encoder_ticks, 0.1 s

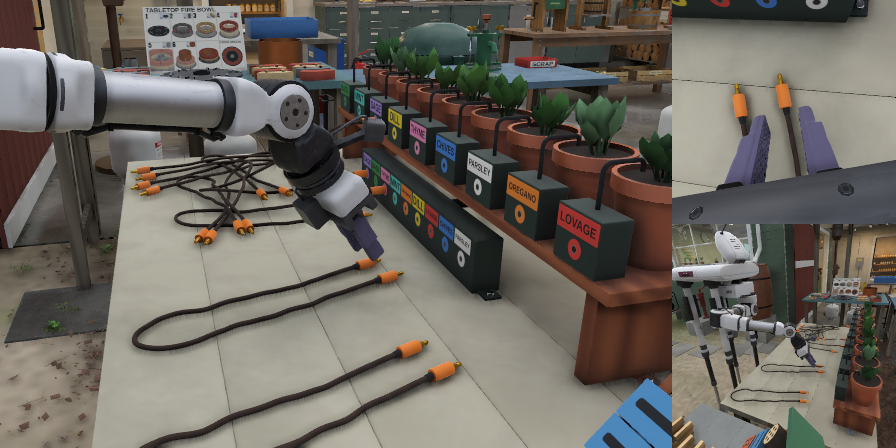R joints 82 98 -99 106 -89 47 8, 779 -207 63, 52 16 -84, 30 -95 1, 27. Torso joints 587. Base. Camera 545 -944 388, 24 90 -36, 97 -26 0
2982,3166,926,3258,1035,2584,2137,27,587,0,0,2048

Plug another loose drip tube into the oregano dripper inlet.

2974,3164,920,3253,1028,2582,2142,27,587,0,0,2048
